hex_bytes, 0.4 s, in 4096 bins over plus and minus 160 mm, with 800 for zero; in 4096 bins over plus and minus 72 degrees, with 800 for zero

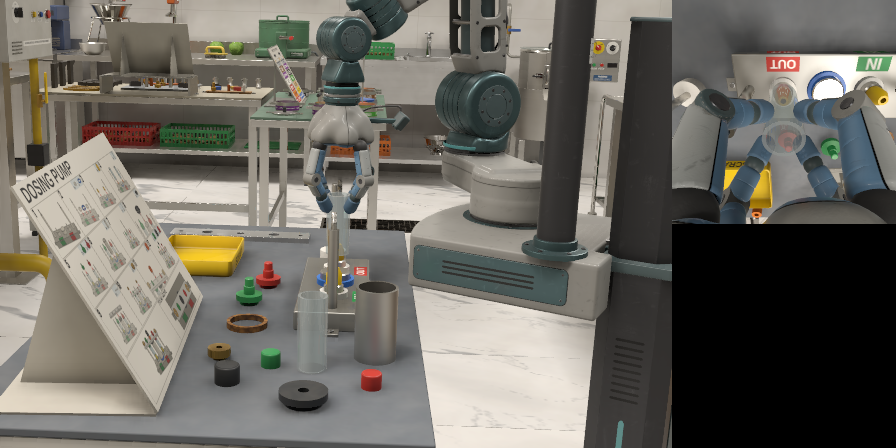R 13 312 1442, 0 100 0, -74 0 -68, 33, tips 0 -26 157, 26 0 157, 0 26 157, -26 0 157. Base. Camera 463, 1 24 97, 100 -3 0

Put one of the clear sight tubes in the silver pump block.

80180387A800800800E29800800800800800800800800800800800800800800800
